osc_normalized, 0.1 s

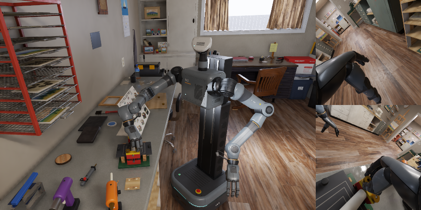R 631 63 877, 0 0 -100, 10 99 0, 16, tips 17 29 123, 25 63 125, 6 62 125, -14 43 57. L 241 435 634, 0 0 -100, -71 -70 0, 96, tips 17 13 122, 29 -106 123, 6 -107 125, -18 -107 121. Base. Camera 1056 926 1568, -51 -76 -41, -82 57 -4

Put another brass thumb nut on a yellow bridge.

[0.000, 0.000, -0.014, 0.000, 0.000, 0.000, 0.96, 0.000, 0.000, 0.000, 0.000, 0.000, 0.000, 0.000, 0.000, 0.000, 0.000, 0.000, 0.000, 0.000, 0.000, 0.000, 0.000, 0.000, 0.000, -1.00, 0.000, 0.000, 0.000, 0.000, 0.000, 0.000, 0.000, 0.000, 0.000, 0.000, 0.000, 0.000, 0.000, 0.000, 0.000]
